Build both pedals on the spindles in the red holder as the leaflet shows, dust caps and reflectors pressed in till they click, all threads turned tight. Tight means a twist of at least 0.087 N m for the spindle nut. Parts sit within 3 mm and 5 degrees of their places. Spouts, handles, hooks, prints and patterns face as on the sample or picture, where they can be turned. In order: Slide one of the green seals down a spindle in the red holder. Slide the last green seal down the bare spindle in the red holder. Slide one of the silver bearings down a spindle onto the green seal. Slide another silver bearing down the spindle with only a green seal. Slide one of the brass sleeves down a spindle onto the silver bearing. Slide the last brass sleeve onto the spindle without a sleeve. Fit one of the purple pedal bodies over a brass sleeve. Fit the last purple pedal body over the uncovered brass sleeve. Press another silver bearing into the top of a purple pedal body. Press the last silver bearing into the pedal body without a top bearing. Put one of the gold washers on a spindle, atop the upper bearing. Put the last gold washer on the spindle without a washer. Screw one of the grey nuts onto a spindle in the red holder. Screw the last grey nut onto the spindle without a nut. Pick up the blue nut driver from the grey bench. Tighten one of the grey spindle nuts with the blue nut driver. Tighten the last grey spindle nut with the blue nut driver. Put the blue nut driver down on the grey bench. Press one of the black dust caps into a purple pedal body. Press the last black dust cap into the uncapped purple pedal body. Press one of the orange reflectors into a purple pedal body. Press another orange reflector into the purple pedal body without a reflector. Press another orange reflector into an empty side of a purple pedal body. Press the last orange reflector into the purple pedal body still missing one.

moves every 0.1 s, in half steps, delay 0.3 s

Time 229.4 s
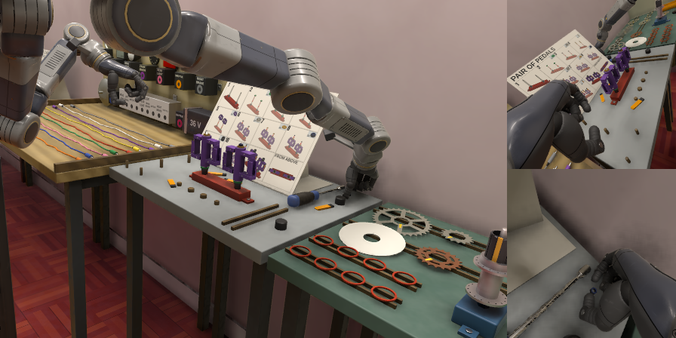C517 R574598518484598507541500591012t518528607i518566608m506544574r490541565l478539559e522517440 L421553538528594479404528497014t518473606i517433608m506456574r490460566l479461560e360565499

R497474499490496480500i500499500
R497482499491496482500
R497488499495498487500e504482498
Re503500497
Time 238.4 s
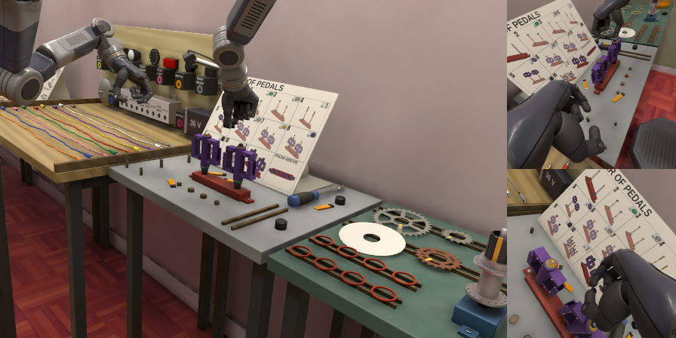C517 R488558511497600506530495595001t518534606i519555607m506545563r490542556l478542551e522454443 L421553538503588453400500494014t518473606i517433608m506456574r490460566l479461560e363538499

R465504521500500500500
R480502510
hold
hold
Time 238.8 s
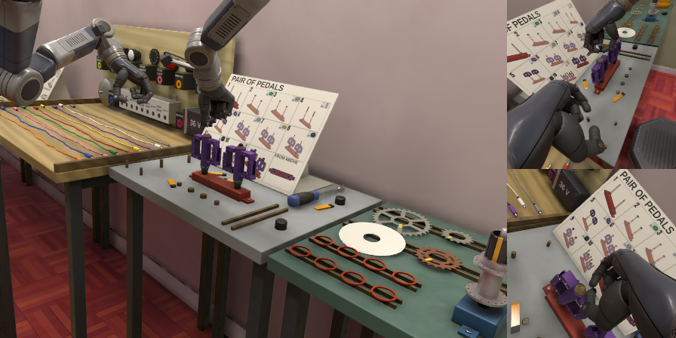C517 R476560519498600504530496595001t518534606i519555607m506545563r490542556l478542551e518463451 L421553538503588453400500494014t518473606i517433608m506456574r490460566l479461560e363538500

R501498497t500504499i501495498
hold
hold
R501498497
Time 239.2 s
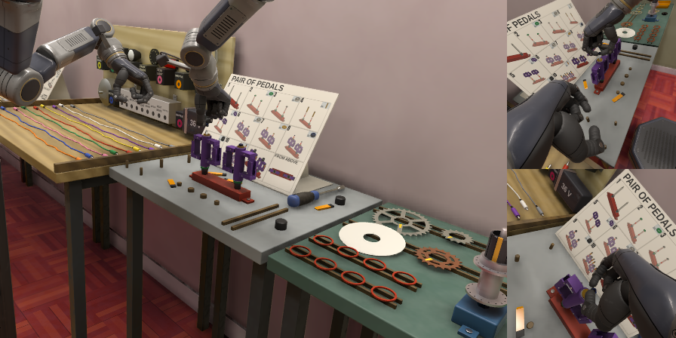C517 R475560520498600505530496595001t518534606i519555607m506545563r490542556l478542551e517464452 L421553538503588453400500494014t518473606i517433608m506456574r490460566l479461560e363538500

R503498497t500506497 L500498496
hold
hold
hold
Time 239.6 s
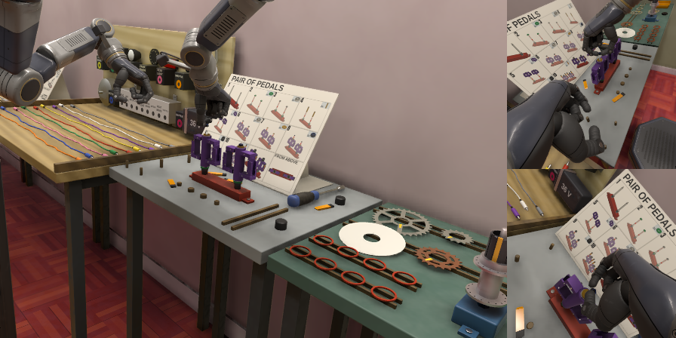C517 R475560520498600505530496595001t518534607i519554607m506545563r490542556l478542551e517463452 L421553538503588453400500494014t518473606i517433608m506456574r490460566l479461560e363538500

R499500498501500502500
R502504499502500504500
R502506499502500504500
R499508498500500506500
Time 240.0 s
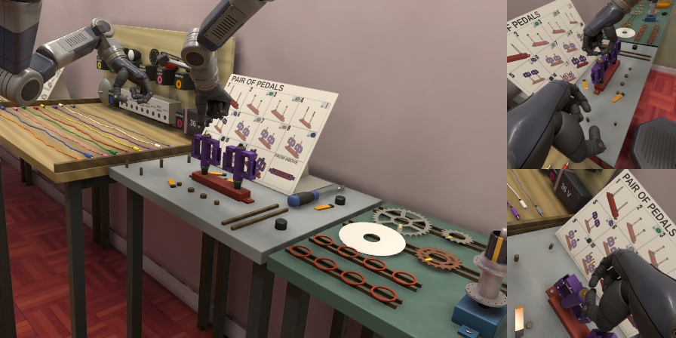C517 R475560520498600505530496595001t517534607i519555608m506545563r490542556l478542551e517464451 L421553538503588453400500494014t518473606i517433608m506456574r490460566l479461560e363538499

R499512498
R501514497
R501510497
R501506497
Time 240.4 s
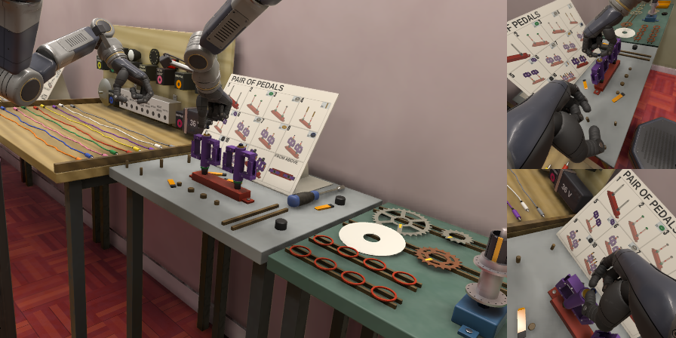C517 R475562520494600505530497595001t517534607i519555608m506545563r490542556l478542551e518466450 L421553538503588453400500494014t518473606i517433608m506456574r490460566l479461560e363538499

R498504496
hold
hold
R501498497
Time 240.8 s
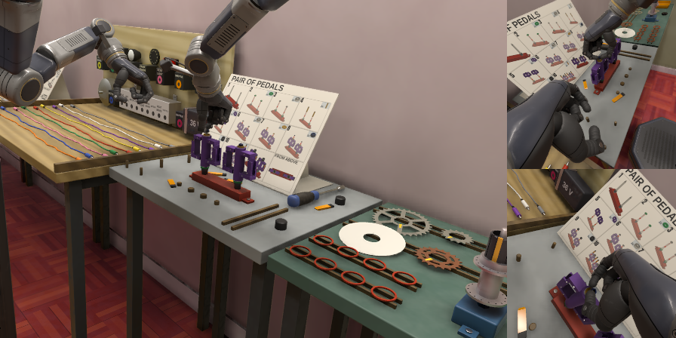C517 R475564520494600505530497595000t517534607i519555608m506545563r490542556l478542551e519468450 L421553538503588453400500494014t518473606i517433608m506456574r490460566l479461560e363538499

Ri501494496
R499496498495500493500t502508497i501493496e493494509
R499496498490504487500e484500519
R500496500492524490500i501492495
R502498499497548497500t501508496
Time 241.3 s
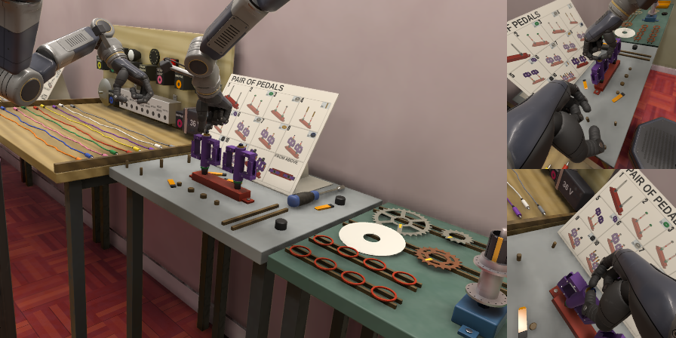C517 R475564520496600503530498595000t517535607i519555608m506545563r490542556l478542551e518468451 L421553538503588453400500494014t518473606i517433608m506456574r490460566l479461560e363538499

R502498499500570500500e470530532
R504498498502584499500
R504498498502590499500e450536542
R503498497500594500500
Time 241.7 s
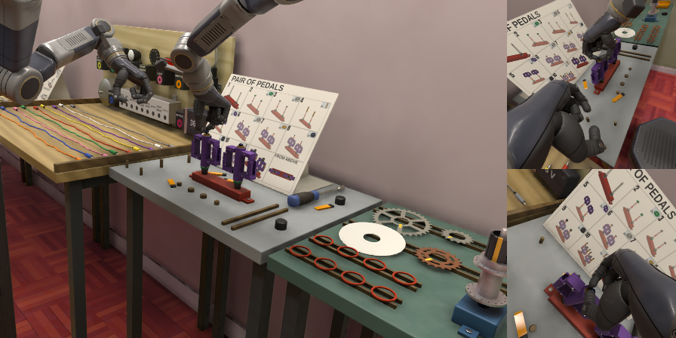C517 R476564521500600500560500580000t518534607i519555608m506545562r490542556l478542551e513472457 L421553538503588453400500494014t518473606i517433608m506456574r490460566l479461560e363538499

R503498497500594500500e445532535
R503498497500592500500e443524534
R503498497502592499500e443524530
R502498495502592499500
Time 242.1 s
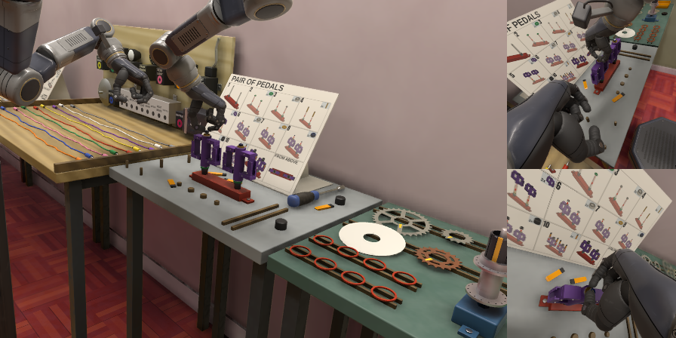C517 R476564520500600500597500523000t517534608i519554608m506545562r490542556l478542551e501480466 L421553538503588453400500494014t518473606i517433608m506456574r490460566l479461560e363538499

R502498495500592500500e447526519
R502498495500590500500
R500500496500576500500
R500498496500558500500
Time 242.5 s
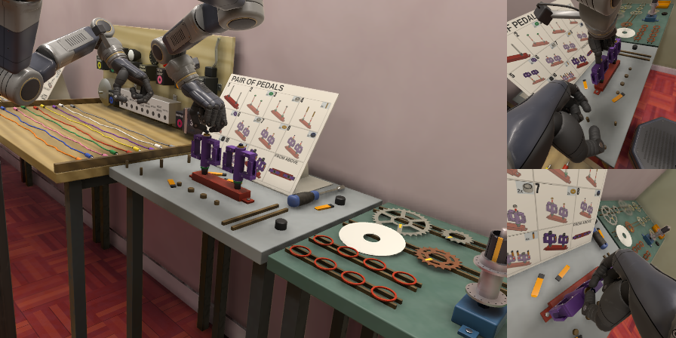C517 R477564520500600500589500455000t517534608i519554608m506545562r490542556l478542551e490486471 L421553538503588453400500494014t518473606i517433608m506456574r490460566l479461560e363538499

R500498496502532499500
Re496522495
Re498532490
Re494532492
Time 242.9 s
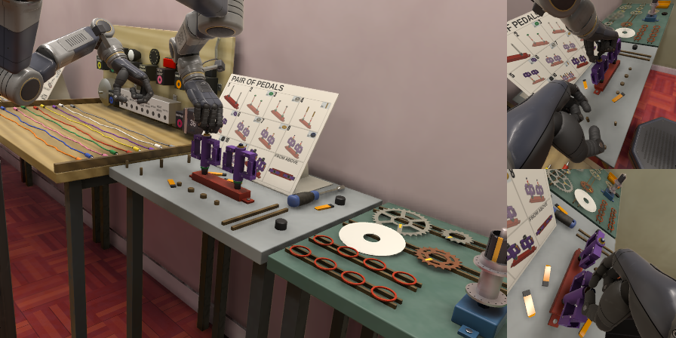C517 R477564519501600500561499421000t517534608i519555608m506545562r490542556l478542551e483489473 L421553538503588453400500494014t518473606i517433608m506456574r490460566l479461560e363538499

Re493528492
Re491528493
Re489526494
Rt501505498i501496498
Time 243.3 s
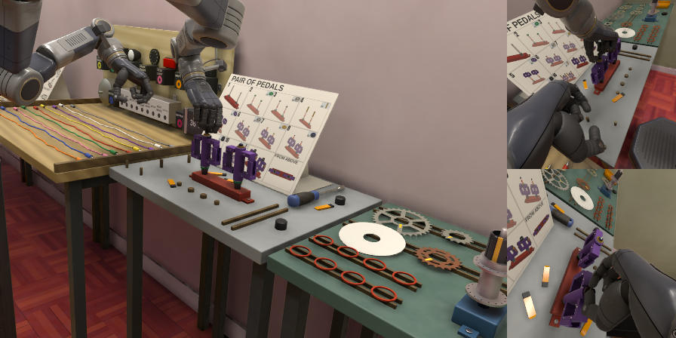C517 R477564519501600500561500421000t517534608i519555608m506545562r490542556l478542551e483496470 L421553538503588453400500494014t518473606i517433608m506456574r490460566l479461560e363538499

R501496497t500499500i500499500
R498496496t500498500i500502500
R493496494t500497500i500503500
R491498493500488500500t500495500i499505500
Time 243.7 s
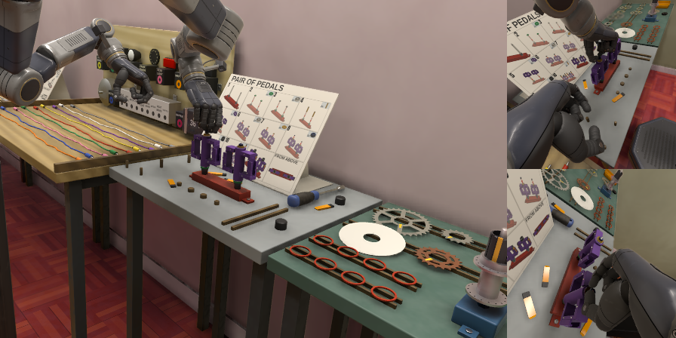C517 R477564519501600500561500421001t517534608i519555608m506545562r490542556l478542551e482500469 L421553538503588453400500494014t518473606i517433608m506456574r490460566l479461560e363538499

R496500495500462500500t500497500i499506500m500499504r500498502l500499501
R500500496500436500500t500500499m500498507r500498506l501498505
R503500497500416500500m500498508r500500505l500499504
R503500497500404500500m500500506r500499503l500499503e563496470
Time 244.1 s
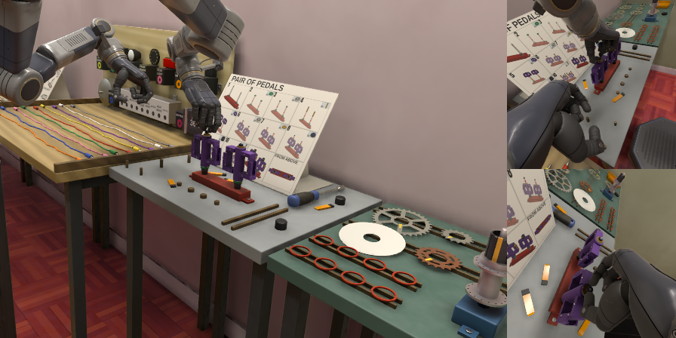C517 R475564519501600500571500429007t517530607i518559608m506544563r490542556l478541551e484501468 L421553538503588453400500494014t518473606i517433608m506456574r490460566l479461560e363538499

R503500497500400500500m500500502r500500502l500500502
R503500497498400501500m500500502e571482462
R501498497498400501500m500500502r500500502
R499498498500400500500r500500502l500500502
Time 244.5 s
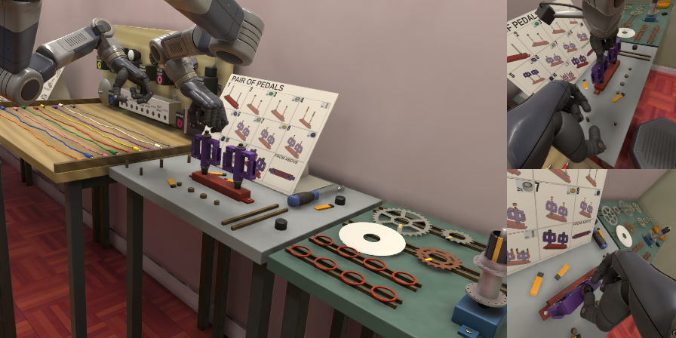C517 R476564519501600500600500491006t517531607i518562608m506543571r490540562l478540555e497501461 L421553538503588453400500494014t518473606i517433608m506456574r490460566l479461560e363538499

R499498498500400500500m500501502
R502498499500400500500r500500502e568468440
R502498499500400500500r500500502l501500501
R500500500501400502500l501500501e553450446
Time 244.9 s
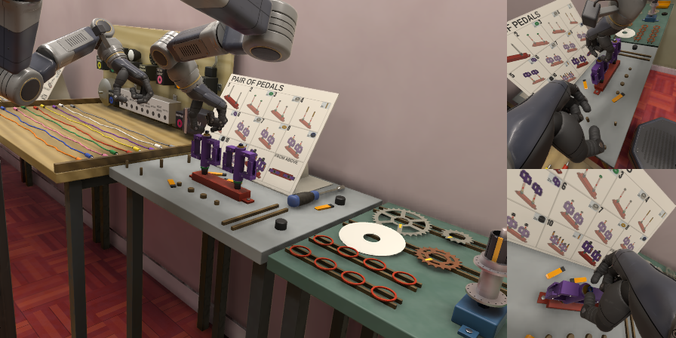C517 R476564519501600500578500563006t517531607i518562608m506543573r490541564l478540558e512496450 L421553538503588453400500494014t518473606i517433608m506456574r490460566l479461560e363538499

R498500501501400502500
R500498500501414502500l500499501e525430483
R501496502501440502500
R502496504501458502500
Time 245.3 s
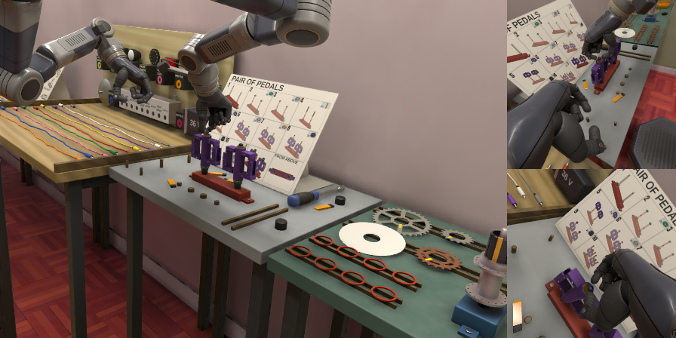C517 R476565519501600499513500599006t517531607i518562608m506543574r490540566l479540559e524486439 L421553538503588453400500494014t518473606i517433608m506456574r490460566l479461560e363538499

R499498503500464500500
R500496500500464500500e491456521
R500496500500464500500e497480508
R500498500500464500500e507522486
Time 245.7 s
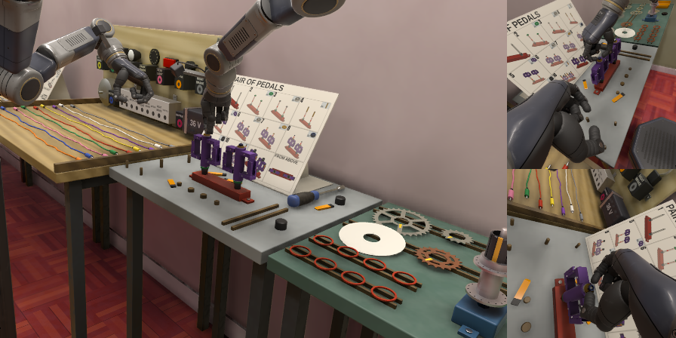C517 R476564520501600500475500597006t517531607i518562608m506543574r490540566l479539560e525473441 L421553538503588453400500494014t518473606i517433608m506456574r490460566l479461560e363538499

R499498498500462500500e512560471
R498500496500460500500e508580467
R498498496501460502500e499580472
R497500497500460500500e489576485
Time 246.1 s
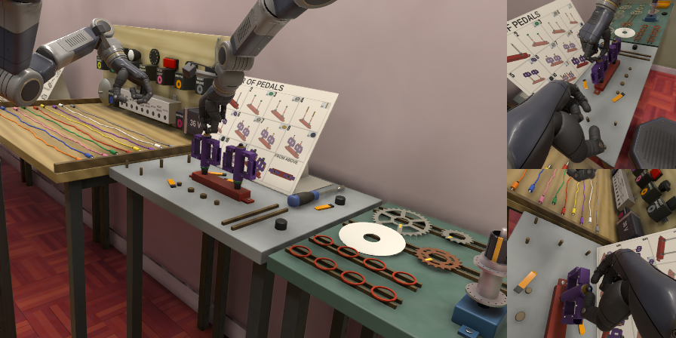C517 R476564520501600500449501586006t517531607i518562608m506543574r490540566l479539560e525476439 L421553538503588453400500494014t518473606i517433608m506456574r490460566l479461560e363539500

R497500499500444500500e477576501
R497500499500422500500
R497500497500408500500
R497500497500400500500t500501500i500499500
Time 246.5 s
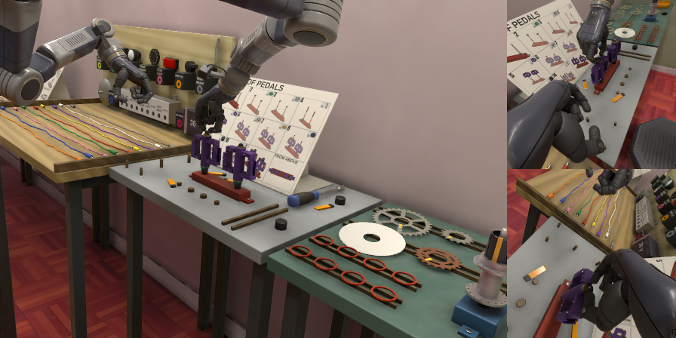C517 R476564520500600500423501564006t517531607i518562608m506543574r490540566l479539560e523493436 L421553537503588453400500494014t518473606i517433608m506456574r490460566l479461560e363538499

R497498497500408500500t500505500i500495500e440488585
R497496497502426499500
R498498496502452499500i501494500
Ri501494500
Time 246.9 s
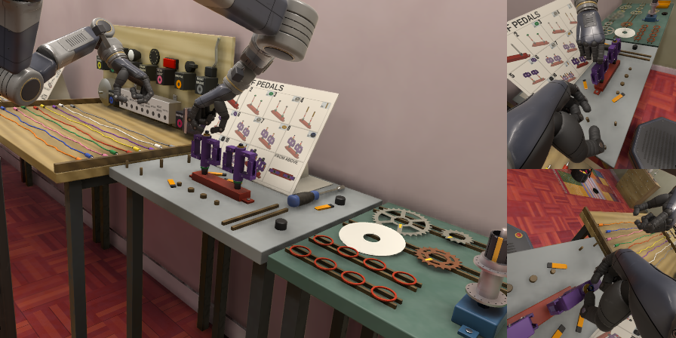C517 R475564520500600500400500500005t517533607i518561608m506543574r490540566l479539560e512495451 L421553538503588453400500494014t518473606i517433608m506456574r490460566l479461560e363538499

R502498495499496498500t500497500i501494500
Rt500498499i500499499
Rt501501498i501497497m500500499r500500499l500500499
Rt501505497i501495495m500500497r500500497l501500497
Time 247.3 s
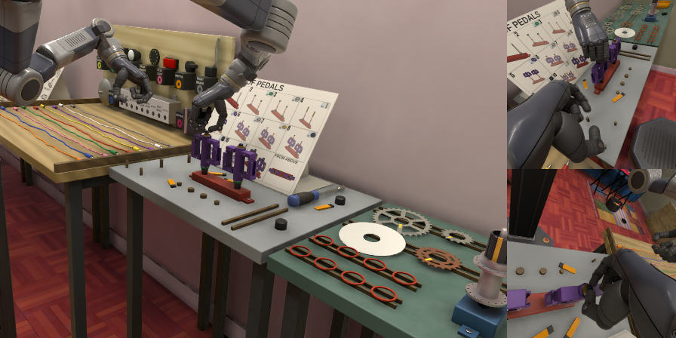C517 R475564520500600500402500478000t517535607i519556609m506543574r490540566l479539560e507494456 L421553538503588453400500494014t518473606i517433608m506456574r490460566l479461560e363538499

Rt501506497i501493495
R503500497500502500500t501506497i501492495m500500497r500500497l501501497
R503500497500520500500t502513494i503486491m500500497r500500497l501500497
R504500498502546499500t503520488i505480485m500500497e537506459
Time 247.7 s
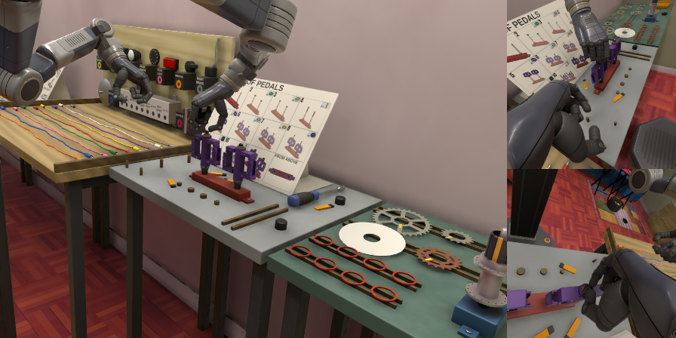C517 R475564520500600500402500478000t518535605i519556608m506543571r490540564l479539557e507494457 L421553538503588453400500494014t518473606i517433608m506456574r490460566l479461560e363538499

R504500498502572499500i505479484m500500497r500500497l500500498
R505502496500592500500t502521487i505478484m500500497r499500497l500501498e557512418
R505502496501596502500i505478483m500500497
R505502496501592502500m500500497r500501498l500501498e543490435
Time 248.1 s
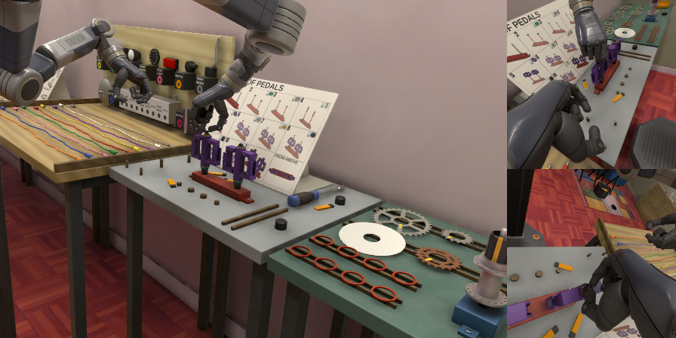C517 R475564520501600500400501510000t518535606i519556608m506544568r491540560l479539554e514495448 L421553538503588453400500494014t518473606i517433608m506456574r490460566l479461560e363538499

R505502496502584499500t503521486r500501498
R505502496502572499500m500501498l500501499
R504502494501562502500
R502502495501560502500r500501499l500501499e505500487
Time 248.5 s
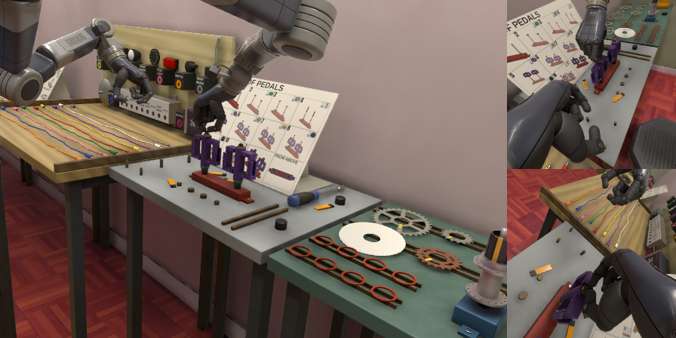C517 R476564520501600500429501570000t517536606i519556609m506544564r490541558l479540552e524493435 L421553538503588453400500494014t518473606i517433608m506456574r490460566l479461560e363538499

R501502493500562500500e494544479
R501502493500566500500
R501502493500570500500r499501499
R501502493500582500500
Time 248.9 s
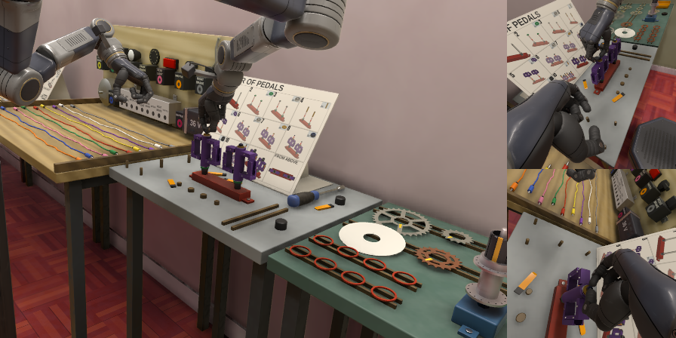C517 R476564520501600500467500594000t517536606i519556609m506545563r490542556l478541551e525493431 L421553538503588453400500494014t518473606i517433608m506456574r490460566l479461560e363538499

R501502493500594500500
R501502493500600500500e443558541
R500502496502602499500
R500502496502604499500e430532566
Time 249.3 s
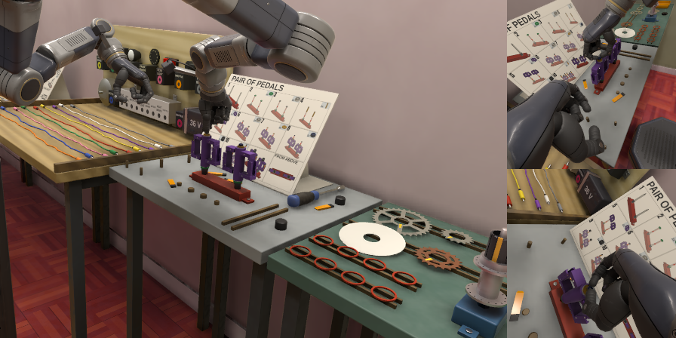C517 R476564520500600500527500596000t517536606i519556609m506545563r490542556l478542551e518507432 L421553538503588453400500494014t518473606i517433608m506456574r490460566l479461560e363538499

R500502494500604500500e433512573
R500502494500602500500
R498502496500600500500e425500565
R498502496500600500500
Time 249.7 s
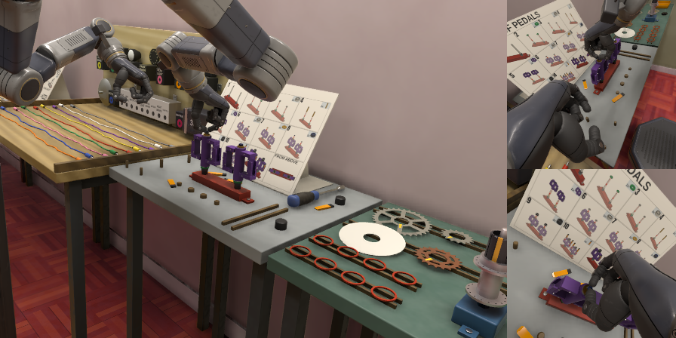C517 R476564519500600500586500550000t517536606i519556609m506545563r490542556l478542551e504514445 L421553537503588453400500494014t518473606i517433608m506456574r490460566l479461560e363538499

R498502496500602500500
R498502496500602500500e438470555
R498502496500598500500e459446558
R498502496501584502500e470450547
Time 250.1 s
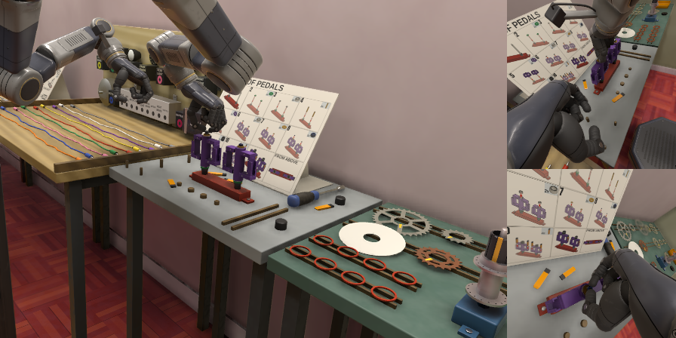C517 R476564519500600500597500477000t517536606i519556609m506545563r490542556l478542551e488513458 L421553538503588453400500494014t518473606i517433608m506456574r490460566l479461560e363538499

R499500498501564502500t502517490i503482488
R499500498501536502500t501506497i501493496
R499498498t500499500i500501500e497488508
Rt500498500i500502500
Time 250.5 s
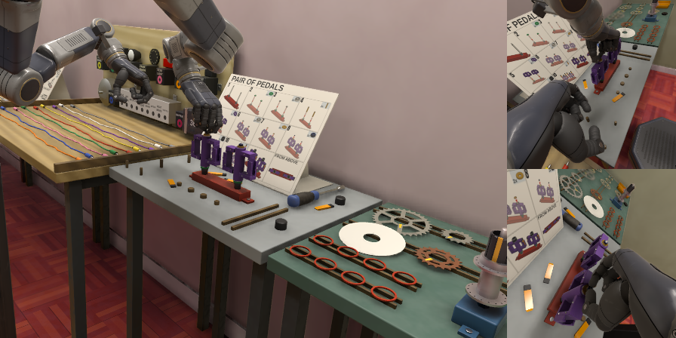C517 R475564519500600499565499424000t517536606i519556609m506545563r490542556l478542551e480504467 L421553538503588453400500494014t518473606i517433608m506456574r490460566l479461560e363538499

R499498498502494499500t500496501i500504500
R501498497502474499500t500494501i499507500m500500502r500499501l500499501
R502500495500450500500t500497500i499505499m500499506r501497503
R502500495500424500500m500498507r500498506l501498505
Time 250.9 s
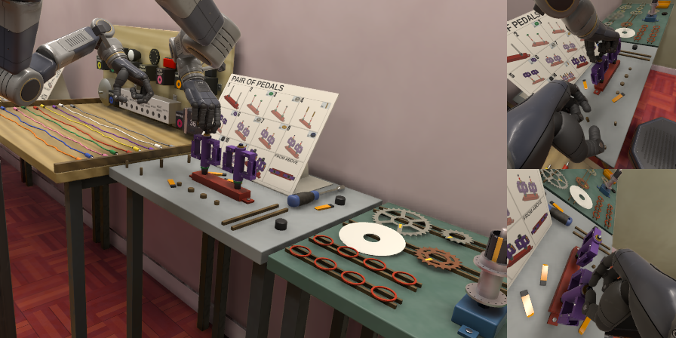C517 R475564519500600500562500421002t517534606i519558609m506545563r490542556l478542551e480503468 L421553538503588453400500494014t518473606i517433608m506456574r490460566l479461560e363538499

R503500497500408500500m500499507r500499505l501499504e557506470
R503500497500402500500m500500505
R504498498500400500500r500500502l500501503e570494460
R501500497500400500500r500500502l500500503
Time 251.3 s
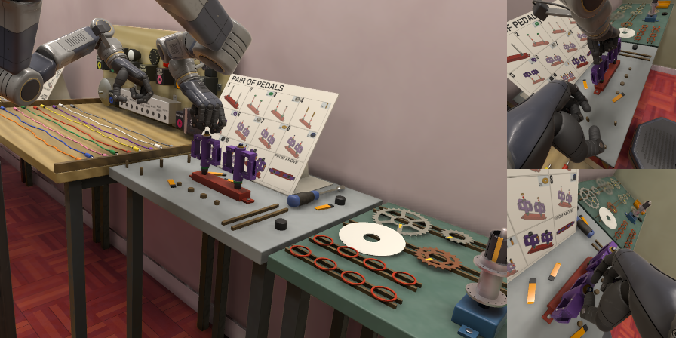C517 R476564519500600500593500463007t517531606i518563608m506543570r490540561l479540555e490506463 L421553538503588453400500494014t518473606i517433608m506456574r490460566l479461560e363538499

R501500497500400500500m500500501r500500502e574480453
R499498498500400500500r500500502
R500498500500400500500r500500502l500500501e572466443
R500498500500400500500r500500502
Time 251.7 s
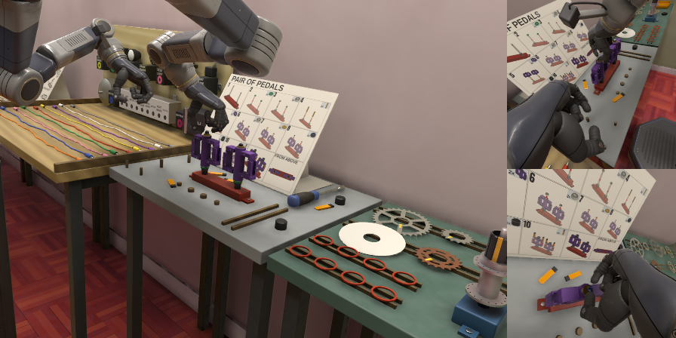C517 R476564519500600500593500538007t517531606i518563608m506543573r490540564l478540558e505503453 L421553538503588453400500494014t518473606i517433608m506456574r490460566l479461560e363538499

R502498499500400500500e561454443
R500498500500400500500l501499501
R500498500499404503500e540430471
R500498500501424502500
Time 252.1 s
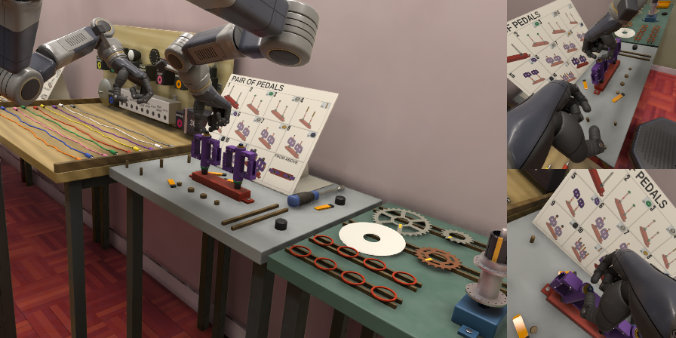C517 R476564519501600500540500591007t517531606i518563608m506543574r490540566l478540559e520495440 L421553538503588453400500494014t518473606i517433608m506456574r490460566l479461560e363538499

R502496504503444501500
R499498503501454502500
R501496502501456502500
R501496502500458500500
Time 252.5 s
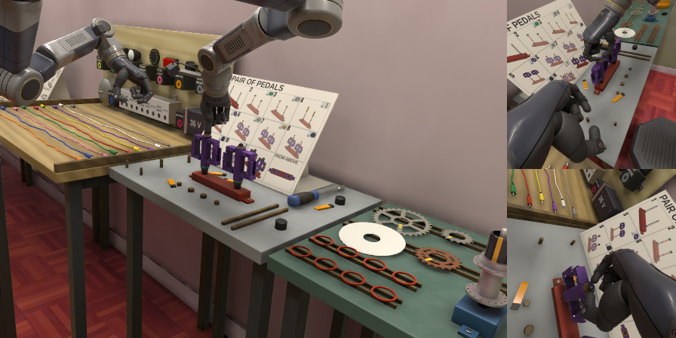C517 R476565519501600500482500598007t517531606i518563608m506543574r490540566l479539560e526482437 L421553538503588453400500494014t518473606i517433608m506456574r490460566l479461560e363538499

R501496502500460500500
R497498499500460500500e504556479
R497500497500458500500e501580471
R498500496500458500500e492576481
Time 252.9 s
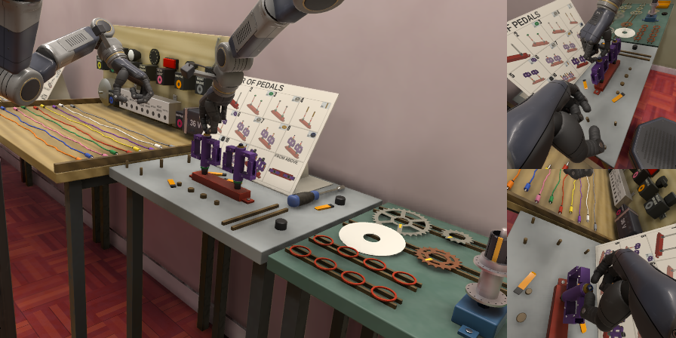C517 R477564520501600500453501588007t517531606i518563608m506543574r490540566l479539560e525475440 L421553538503588453400500494014t518473606i517433608m506456574r490460566l479461560e363538499

R499498498500448500500e480580493
R497500497500426500500e465576514
R497500497500410500500
R497500497500402500500
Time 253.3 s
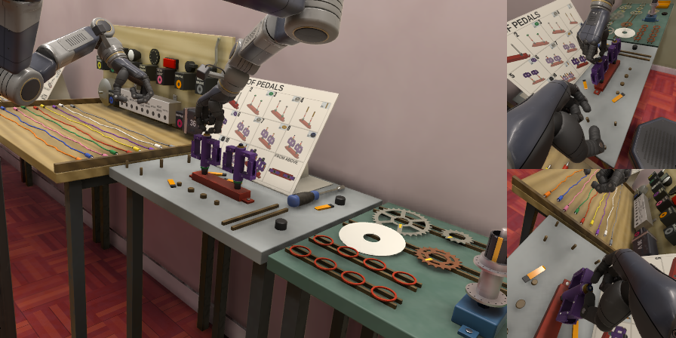C517 R476564520501600500426501567007t517531606i518563608m506543574r490540566l479539560e524492435 L421553537503588453400500494014t518473606i517433608m506456574r490460566l479461560e363538499

R497500497500406500500t500505500i500495500
R497498497500420500500e443480577
R498498496500444500500i500495500
R500496496502472499500i501495500
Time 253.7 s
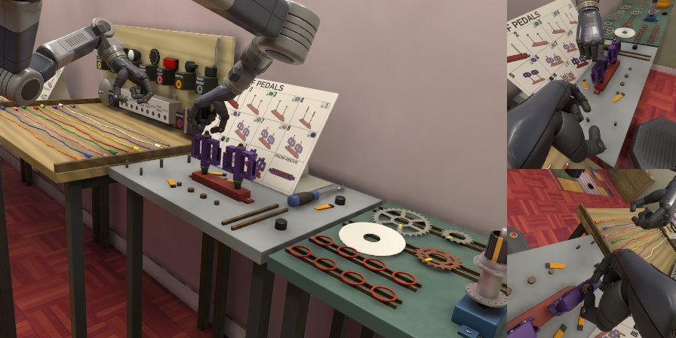C517 R476564520500600500400500505006t517532606i518562608m506543574r490540566l479539560e513497449 L421553538503588453400500494014t518473606i517433608m506456574r490460566l479461560e363538499

Rt500501500i501495500
Rt501496500i501494500
R501500497499500498500t501500499i501497498
Rt501510494i502489492m500500498r500501498l500501498
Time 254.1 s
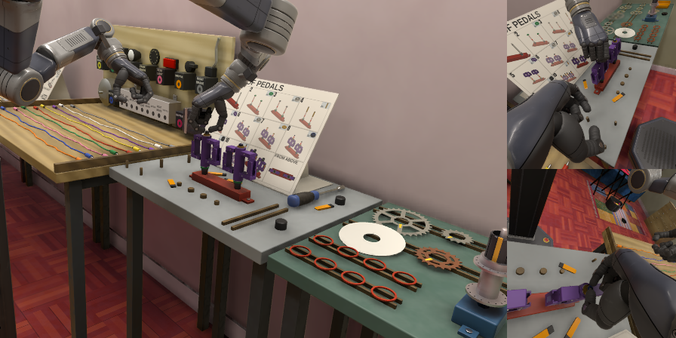C517 R475564520500600501402500478000t517535607i519556609m506543574r490540566l479539560e508495456 L421553538503588453400500494014t518473606i517433608m506456574r490460566l479461560e363538499

Rt502519489i504483486m500500497r500500497l500500497
R503500497500510500500t503521486i504480484m500500497l501500497
R505500496500534500500t503522486i504478484m500500497r500500497l501500497
R506502498500560500500i505478483m500500497r500500497e545512445
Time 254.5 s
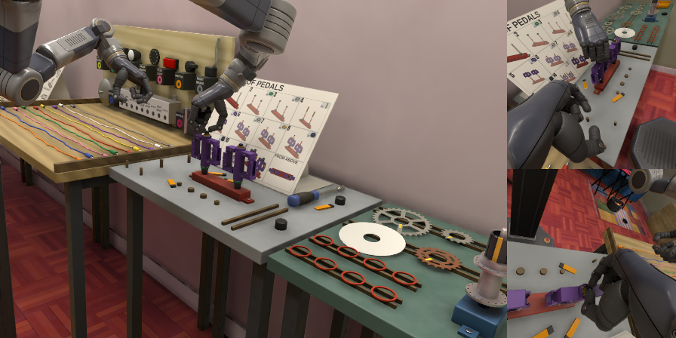C517 R475564520500600500402500478000t518535606i520555608m506543572r490540564l479539558e507495457 L421553538503588453400500494014t518473606i517433608m506456574r490460566l479461560e363538499

R506502498502582499500t503522485m500500497l500500498
R506502498502594499500m500500497r500500497l500500498e555512417
R505502496500596500500
R505502496501590502500m500500497r500501497l500501498e537488442
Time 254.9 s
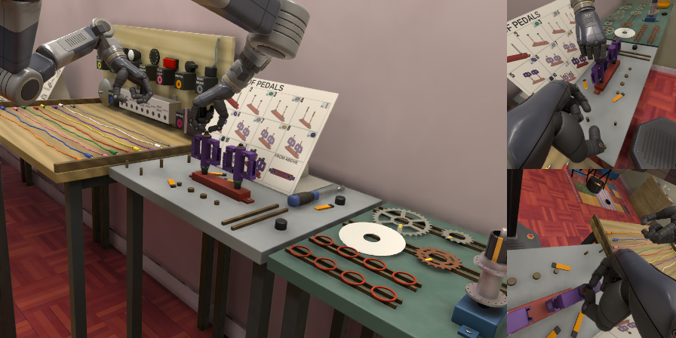C517 R475564520501600500402501518000t518535607i519555609m506543568r490540561l479539555e516497446 L421553538503588453400500494014t518473606i517433608m506456574r490460566l479461560e363538499

R505502496503580501500
R504504494500570500500e518482475
R503504492500566500500m500501498r500501498l500501498e505516474
R501504493500568500500e492548471
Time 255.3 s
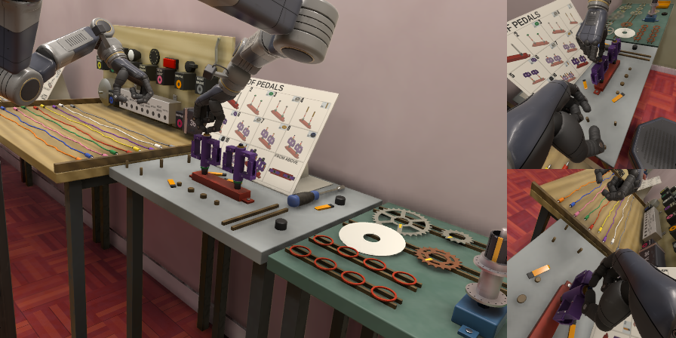C517 R476564520501600500434501575000t518535607i519555609m507543565r490540558l479540553e524494433 L421553538503588453400500494014t518473606i517433608m506456574r490460566l479461560e363538499

R501504493501570502500
R501504493500572500500m500501499r499502499l500501500
R501504493500584500500
R501502493502596499500
